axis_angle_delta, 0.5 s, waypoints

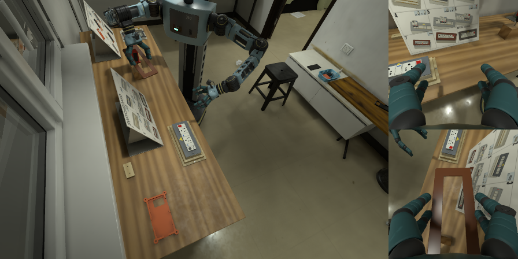R 518 -82 301, 24 44 -86, 86 -51 -2, 79, tips 19 -48 131, 19 48 131, -19 50 131, -19 -50 131. L 515 259 152, 36 -76 -54, -91 -42 0, 99, tips 19 58 131, 19 -58 131, -19 -58 131, -19 58 131. Base. Camera 1265 461 933, -56 -14 -81, -36 93 9

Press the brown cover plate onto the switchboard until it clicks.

right position: -0.1 0.1 0.1; rotation: -0.97 0.24 0.07 0.2; gripper: 7.9; thumb: 0.0 0.0 0.0; index: 0.0 0.0 0.0; middle: 0.0 -4.4 -0.6; ring: 0.0 4.3 -0.6
left position: -0.1 0.1 0.0; rotation: -0.92 0.35 -0.19 0.2; gripper: 9.9; thumb: 0.0 0.0 0.0; index: 0.0 0.0 0.0; middle: 0.0 -0.1 0.0; ring: 0.0 0.1 0.0
base: 3.3 2.9 1.5
